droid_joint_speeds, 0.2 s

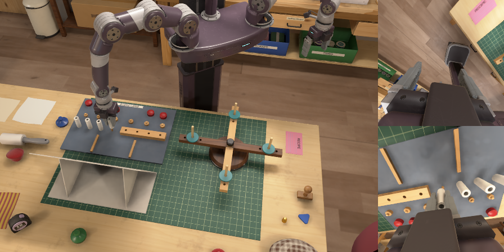R joints 84 63 12 93 0 12 -49, 100 -582 77, 0 1 -100, -59 -81 -1, 21. L joints 35 9 17 128 0 26 -35, 284 343 314, 0 0 -100, 0 -100 0, 94. Torso joints 941. Base. Camera 1168 -665 1311, -57 25 -78, 42 91 -1

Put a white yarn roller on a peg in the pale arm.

[-0.36, -0.45, 0.11, 0.47, 0.00, -0.15, 0.77, 1.00, 0.00, 0.00, 0.00, 0.00, 0.00, 0.00, 0.00, 0.00, 0.000, 0.000, 0.000, 0.00]
